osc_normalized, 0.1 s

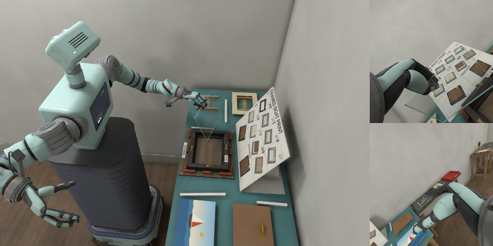R 239 -503 433, 78 43 -44, 45 -89 -7, 81, tips 13 -10 103, 18 89 104, 3 90 105. L 520 155 188, 68 -20 -70, -67 20 -71, 0, tips 13 -33 103, 18 -44 105, 4 -44 105. Base. Camera 583 -790 1017, -12 70 -70, 99 12 -4

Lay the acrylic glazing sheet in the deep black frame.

[0.001, -0.002, -0.001, 0.000, 0.000, 0.000, -1.00, 0.000, 0.000, 0.000, 0.000, 0.000, 0.000, 0.000, 0.000, 0.000, 0.000, -0.140, -0.008, -0.008, 0.009, -0.046, 0.99, 0.000, 0.000, 0.000, 0.000, 0.000, 0.000, 0.000, 0.000, 0.000, 0.000, 0.000, 0.000]
